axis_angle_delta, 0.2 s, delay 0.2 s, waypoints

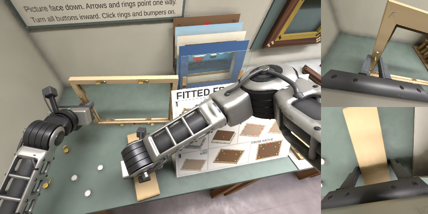R 269 78 17, 19 7 -98, 36 -93 0, 86. L 440 305 133, 87 9 -48, 11 -99 1, 21. Base. Head 5 50. Camera 117 7 532, 64 6 -77, 9 -100 0

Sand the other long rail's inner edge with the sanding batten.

right position: -0.2 0.0 0.0; rotation: 0.37 -0.93 0.00 19.2
left position: 0.0 0.0 0.0; rotation: -0.33 -0.92 0.19 0.8; gripper: 0.0
head: -0.4 -0.3
